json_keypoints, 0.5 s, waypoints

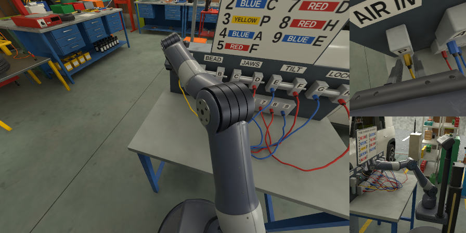R 645 338 175, 57 -2 -82, -2 -100 1, 27. Base. Camera 18 178 531, 66 20 -73, 29 -96 0
{"arm": {"points": [576.7, 340.8, 273.8, 645.9, 361.8, 175.2, 644.8, 315.2, 175.5]}, "base": [0.0, 0.0, 0.000]}

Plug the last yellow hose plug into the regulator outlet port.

{"arm": {"points": [523.6, 341.0, 324.4, 593.0, 373.4, 225.6, 591.3, 303.8, 226.2]}, "base": [-0.1, 0.0, 0.000]}
